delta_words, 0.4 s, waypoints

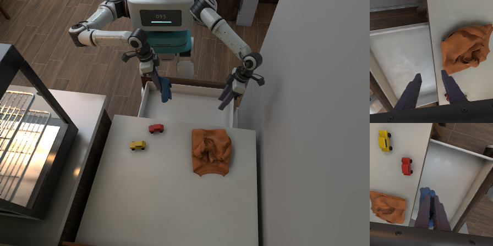R -109 919 727, 25 96 -13, -1 14 99, 8. L 186 949 652, -35 93 -13, -10 -17 -98, 50. Base. Camera 1829, 1 87 50, 100 -1 0

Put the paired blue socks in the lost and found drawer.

R right 0 close 3 L right 0 B509500504
